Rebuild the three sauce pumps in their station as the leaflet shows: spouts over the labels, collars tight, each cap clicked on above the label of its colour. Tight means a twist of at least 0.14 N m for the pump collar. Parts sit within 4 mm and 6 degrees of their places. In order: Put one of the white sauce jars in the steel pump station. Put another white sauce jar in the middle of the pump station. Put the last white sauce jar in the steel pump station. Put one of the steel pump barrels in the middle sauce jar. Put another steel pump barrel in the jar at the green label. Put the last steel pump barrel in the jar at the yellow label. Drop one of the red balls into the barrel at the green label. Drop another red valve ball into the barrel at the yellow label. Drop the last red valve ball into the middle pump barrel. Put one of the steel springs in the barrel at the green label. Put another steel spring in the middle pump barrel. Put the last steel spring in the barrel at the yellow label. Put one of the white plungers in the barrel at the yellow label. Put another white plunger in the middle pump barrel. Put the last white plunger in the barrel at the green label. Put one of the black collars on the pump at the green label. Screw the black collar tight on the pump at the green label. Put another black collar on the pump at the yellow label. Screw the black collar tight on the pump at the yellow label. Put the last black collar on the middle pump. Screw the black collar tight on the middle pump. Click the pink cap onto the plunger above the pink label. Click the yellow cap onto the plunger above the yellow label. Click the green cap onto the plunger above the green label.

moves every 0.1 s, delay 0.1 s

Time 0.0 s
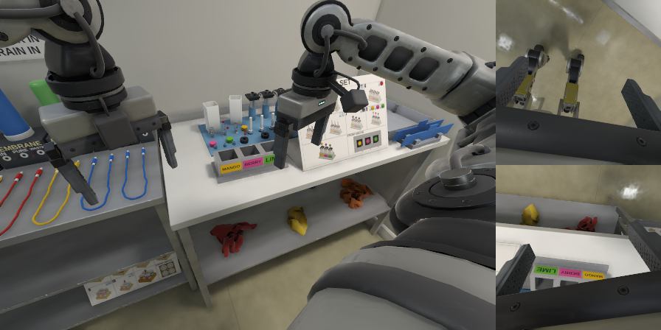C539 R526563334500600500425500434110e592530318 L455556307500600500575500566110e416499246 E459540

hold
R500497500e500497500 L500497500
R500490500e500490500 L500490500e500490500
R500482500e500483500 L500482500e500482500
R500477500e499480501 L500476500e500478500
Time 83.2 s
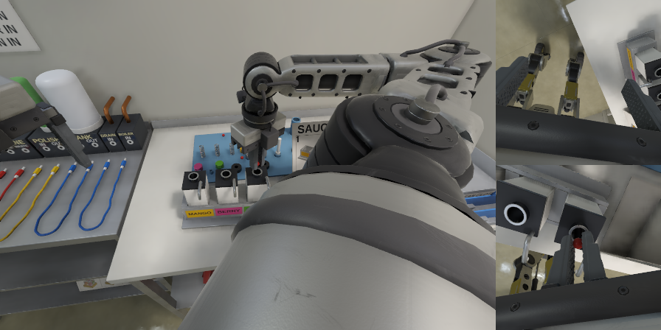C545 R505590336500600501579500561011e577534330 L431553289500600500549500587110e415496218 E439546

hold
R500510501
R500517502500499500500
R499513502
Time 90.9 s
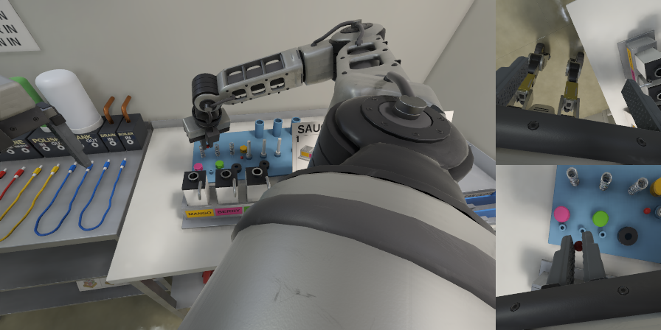C545 R468600365481593531586500551011e547530349 L431553289500600500549500587110e415496218 E439546

R495480450501487500500
R495481450500488500500
R495484452500488501500e492494503 Le500500499
R495490457501486501500
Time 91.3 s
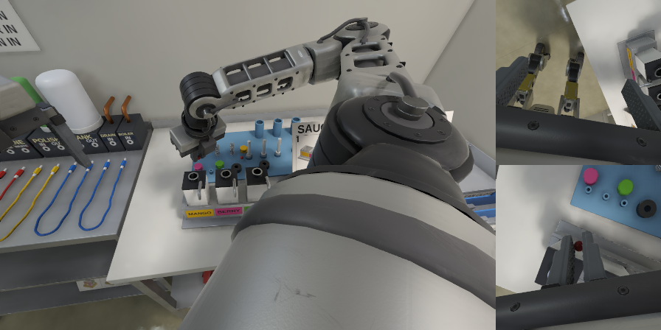C545 R466591344475593528575500566011e548530348 L431553289500600500549500587110e415496218 E439546

R496495469501488501500
R498499484500493500500
hold
hold
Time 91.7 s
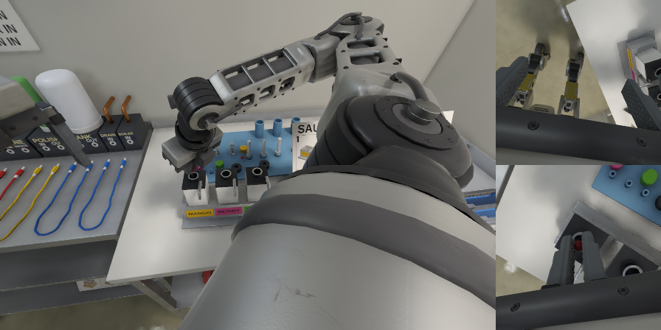C545 R464589333470592526565500576011e545528349 L431553289500600500549500587110e415496218 E439546

hold
R500509501
R500516501
R500512501
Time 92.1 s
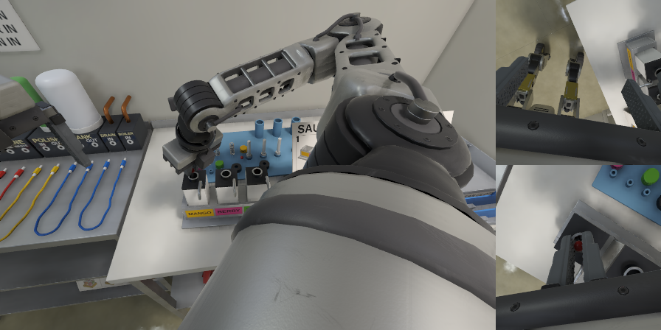C545 R464591333471592525565500576011e545528350 L431553289500600500549500587110e415496218 E439546

R500504501
hold
hold
R500500500500500500513
hold
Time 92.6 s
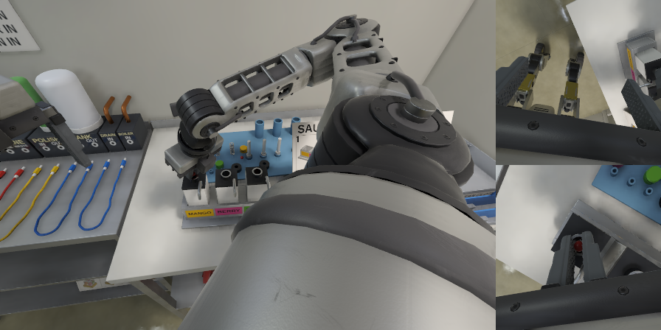C545 R464593333470592525565500576011e545529350 L431553289500600500549500587110e415496218 E439546

hold
hold
hold
hold
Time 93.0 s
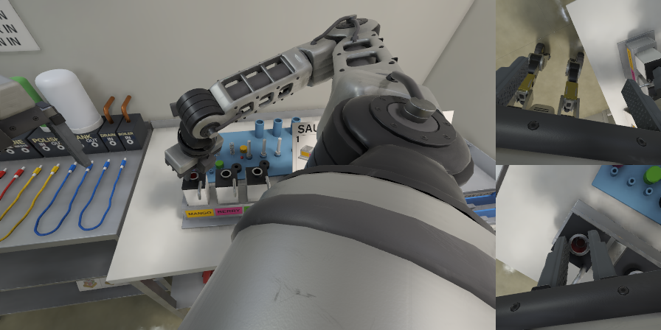C545 R464593333470592525565500576024e545529350 L431553289500600500549500587110e415496218 E439546

R500493500
R501486501500499499500
R504487507500493496500
R509494515500487492500
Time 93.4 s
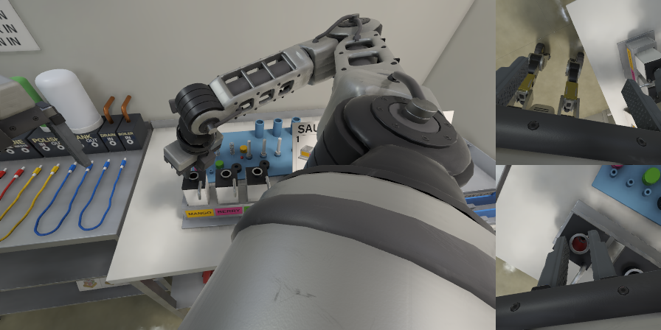C545 R465591333471592525565500576024e545528349 L431553289500600500549500587110e415496218 E439546

R515507528499485491500
R520519538499485491500
R523527542499485491500
R524529542498484491500
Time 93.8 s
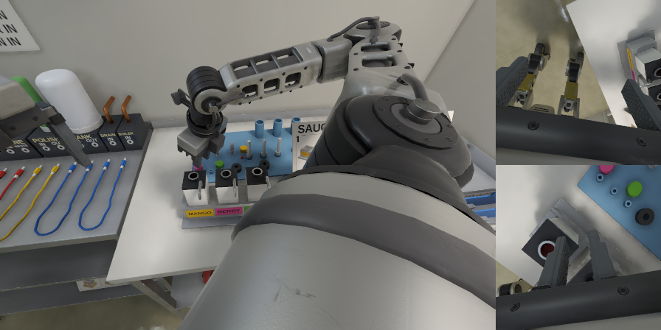C545 R470593344478596519548494588024e553529347 L431553289500600500549500587110e415496218 E439546

R523530542498483491500
R523530542498483492500
R523529542497483492500
R523529542497483492500
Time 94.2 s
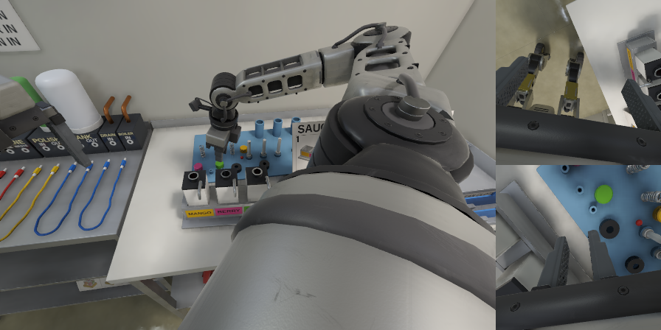C545 R480606362486598512524492597024e556531345 L431553289500600500549500587110e415496218 E439546

R522529542497484493500
R521529540497486495500
R518528533497485495500e479502509
R514524524497485494500e475502508
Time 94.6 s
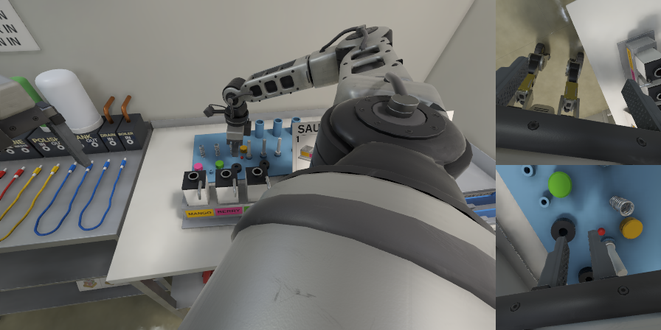C545 R490618380495600504501496600024e550532348 L431553289500600500549500587110e415496218 E439546

R507513514498490496500
hold
hold
R500500500
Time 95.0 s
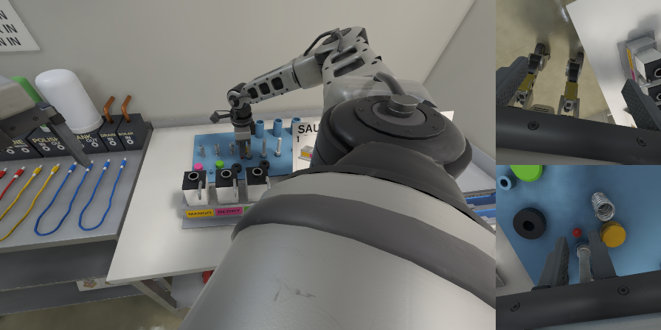C545 R494625387500600500487500599024e543532350 L431553289500600500549500587110e415496218 E439546

R500502500
R500509499
R500516498
R501517499
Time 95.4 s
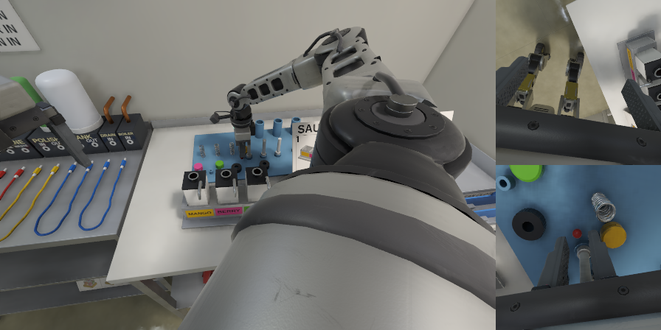C545 R494626386500600500487500599024e543533350 L431553289500600500549500587110e415496218 E439546

R500513500
hold
R500502500
hold
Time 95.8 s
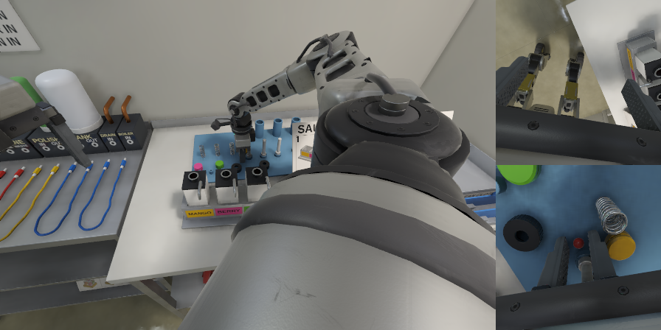C545 R494632386500600500487500599024e540534350 L431553289500600500549500587110e415496218 E439546

hold
R500500500500500500484
hold
hold
hold
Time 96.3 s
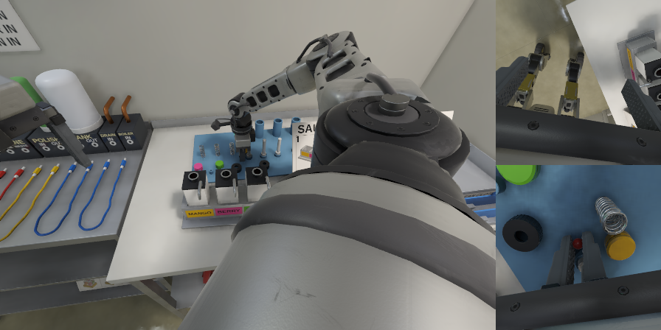C545 R494632386500600500487500599011e540535350 L431553289500600500549500587110e415496218 E439546

hold
R500500500500500500497
R500500500500500500497
R500500500500500500504
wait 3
R500493500
R500483499
R499468495
R498456489
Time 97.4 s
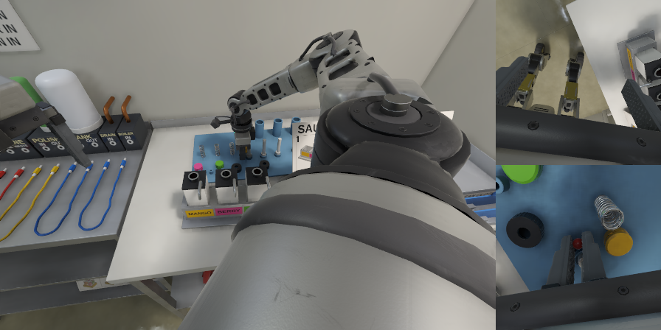C546 R494629386500600500487500599011e542534350 L431553289500600500549500587110e415496218 E439546

R497452479
R495455469
R494462460
R493468455
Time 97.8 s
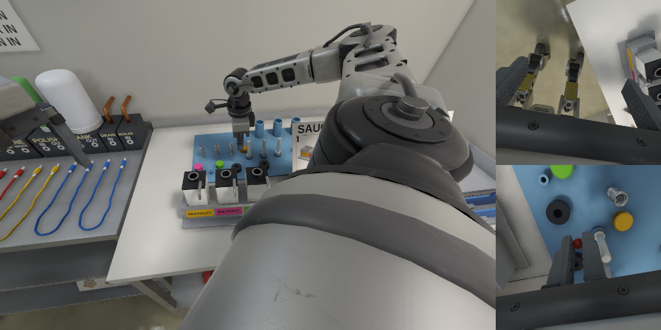C545 R492610378499600501487499599011e553531347 L431553289500600500549500587110e415496218 E439546

R492472451
R492476448
R491478447
R491480448
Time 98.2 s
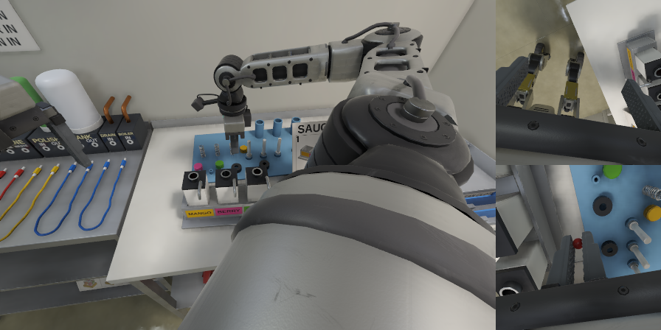C545 R489597358500600501487499599011e559530344 L431553289500600500549500587110e415496218 E439546

R492485449
R493490454
R496495472
R499499490
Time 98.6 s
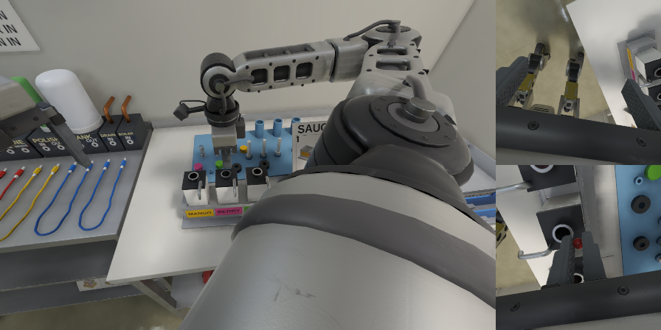C545 R486590337500600501487499599011e557530345 L431553289500600500549500587110e415496218 E439546

hold
hold
R500509500
R500516499
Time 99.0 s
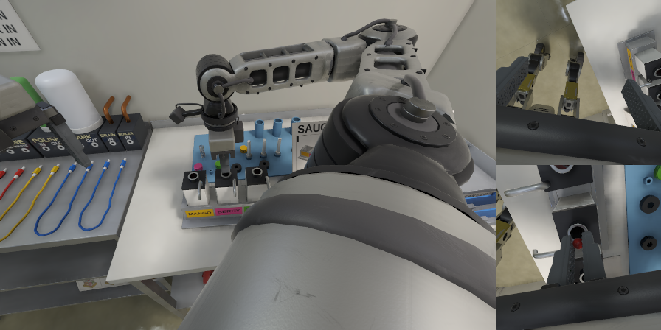C545 R486590334500600500487500599011e557530345 L431553289500600500549500587110e415496218 E439546

R500513500
hold
hold
R499500500500500500516
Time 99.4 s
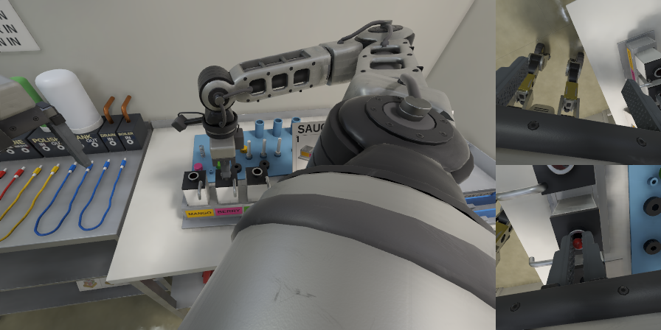C545 R486594334500600500487500599011e556530345 L431553289500600500549500587110e415496218 E439546

hold
R500500500
hold
hold
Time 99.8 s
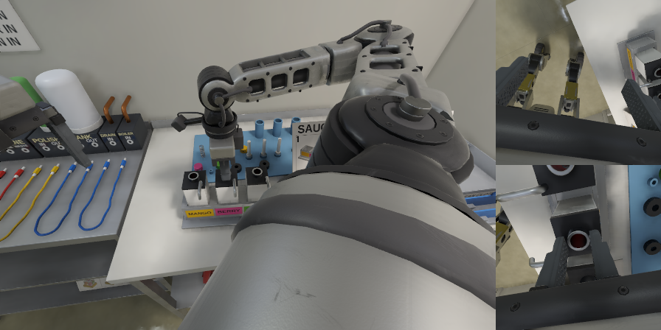C545 R485594334500600500487500599027e556530345 L431553289500600500549500587110e415496218 E439546

hold
R500493500
R498487503
R490489518
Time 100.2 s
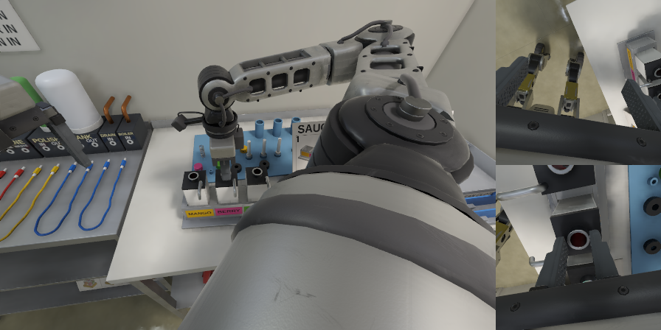C545 R486594334500600500487500599027e556530345 L431553289500600500549500587110e415496218 E439546

R483497534
R478508543
R477517545
R477521546
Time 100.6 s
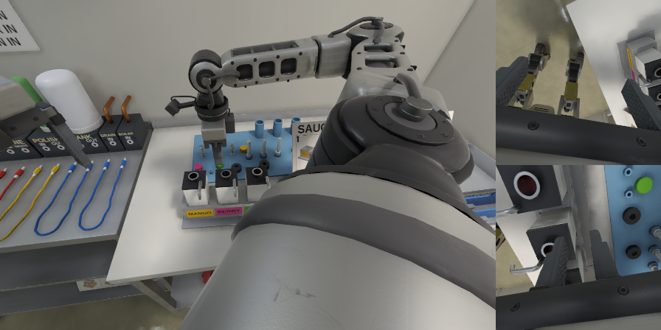C545 R479592346500600500487500599027e551529347 L431553289500600500549500587110e415496218 E439546

R477523547
R476523547
R476523546e463502507
R476523546
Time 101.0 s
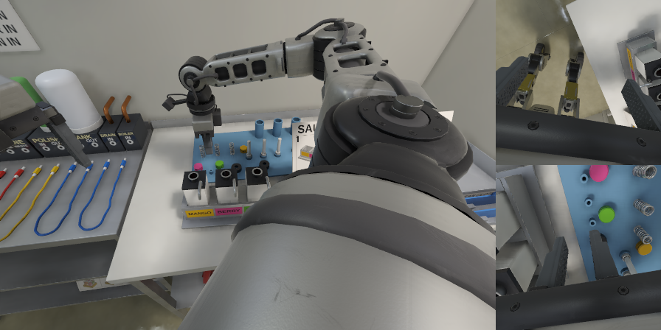C545 R469601366500600499487501599027e538530351 L431553289500600500549500587110e415496218 E439546

R477523546
R480526541
R483525534
R490516520
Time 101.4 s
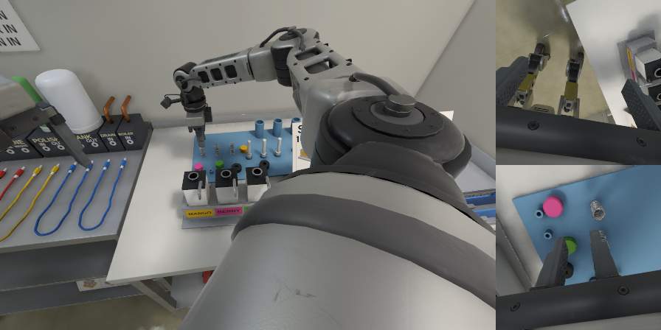C545 R460611384500600499487501599027e520534352 L431553289500600500549500587110e415496218 E439546

R496506507
hold
hold
R500509500
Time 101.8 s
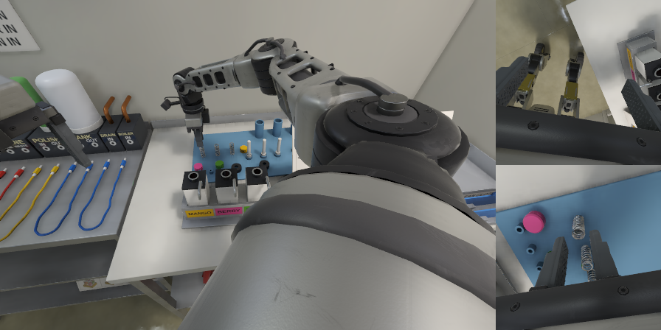C545 R457615389500600500487500599027e513537351 L431553289500600500549500587110e415496218 E439546

R500517500500499500500
R500518500
R499513500
R500507500
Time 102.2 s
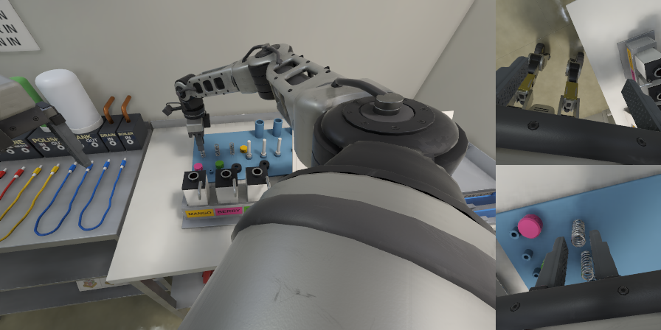C545 R457621389500600500486500599027e512539350 L431553289500600500549500587110e415496218 E439546

R500502500
hold
hold
R500500500500500500483
hold
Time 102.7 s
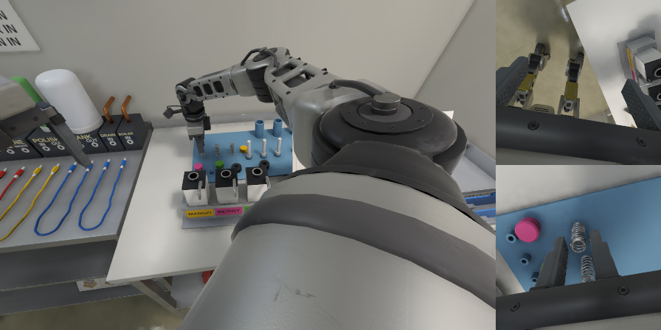C545 R457622389500600500486500599027e511540350 L431553289500600500549500587110e415496218 E439546

hold
hold
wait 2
R500487500
R501473499
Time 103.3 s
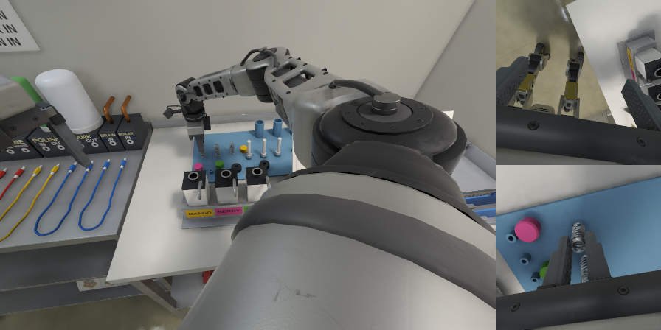C545 R457622389500600500486500599017e511540350 L431553289500600500549500587110e415496218 E439546

R505459495498500500500
R510453489495500499500
R518454480493500499500
R526460471493501499500
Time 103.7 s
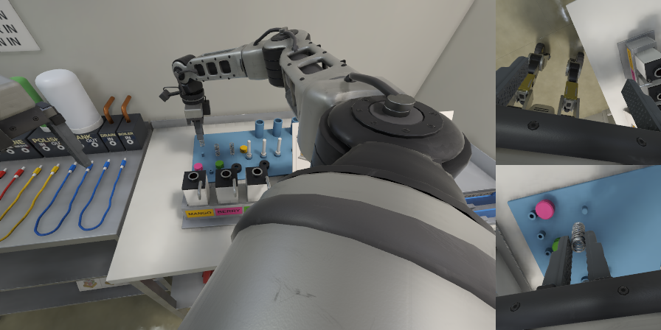C545 R460604386500600496486504599017e518533352 L431553289500600500549500587110e415496218 E439546

R532468466493500499500
R535474463494500498500
R537480460494500498500
R538483459494500499500
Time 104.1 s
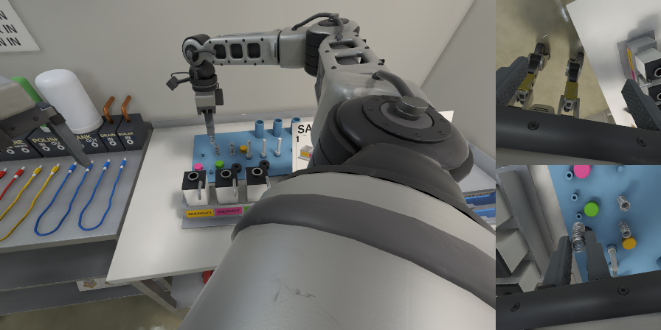C545 R473591372502599488486512598017e536529351 L431553289500600500549500587110e415496218 E439546

R538485459494500499500
R538486459495500499500
R539486459495500499500
R539487459494500499500
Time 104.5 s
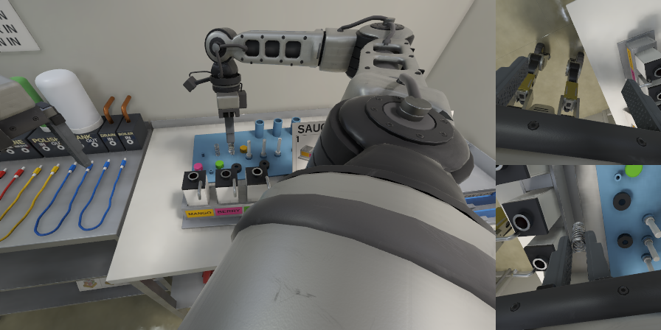C545 R490585354502598481486519597017e555529346 L431553289500600500549500587110e415496218 E439546

R536491461494500499500e535509477 Le500500500
R532496465494500499500
R519499478495500499500
hold
